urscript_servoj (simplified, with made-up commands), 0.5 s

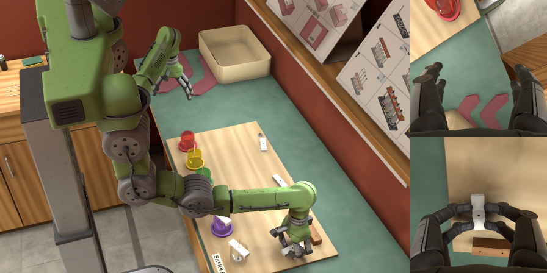R joints 12 3 48 39 145 110 35, 538 -295 21, 0 0 -100, -13 99 0, 17, tips 19 -17 131, 18 16 131, -18 17 131, -18 -16 130. L joints 47 -26 80 58 121 147 44, 344 474 162, 0 0 -100, -87 50 0, 126, tips 18 74 147, 18 -74 146, -18 -74 147, -18 74 147. Torso joints 827. Base. Camera 13 -1109 1301, 21 73 -65, 96 -30 -2
right: servoj([0.2134, 0.0475, 0.8442, 0.6823, 2.5278, 1.9139, 0.6144])
right: rq_move(221)
right: set_thumb([0.019, -0.017, 0.131])
right: set_index([0.018, 0.016, 0.131])
right: set_middle([-0.018, 0.017, 0.131])
right: set_ring([-0.018, -0.016, 0.130])
left: servoj([0.8120, -0.4471, 1.3910, 1.0146, 2.1121, 2.5602, 0.7735])
left: rq_move(0)
left: set_thumb([0.018, 0.074, 0.147])
left: set_index([0.018, -0.074, 0.146])
left: set_middle([-0.018, -0.074, 0.147])
left: set_ring([-0.018, 0.074, 0.147])
set_torso([0.827])
set_base([0.000, 0.000, 0.0000])

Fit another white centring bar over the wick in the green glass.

right: servoj([0.1906, -0.0519, 1.0406, 0.7143, 2.4231, 2.1057, 0.3860])
right: rq_move(251)
right: set_thumb([0.019, -0.015, 0.128])
right: set_index([0.018, 0.009, 0.127])
right: set_middle([-0.018, 0.010, 0.127])
right: set_ring([-0.018, -0.008, 0.127])
left: servoj([0.8136, -0.4487, 1.3921, 1.0153, 2.1125, 2.5604, 0.7718])
set_base([0.000, 0.000, -0.0002])
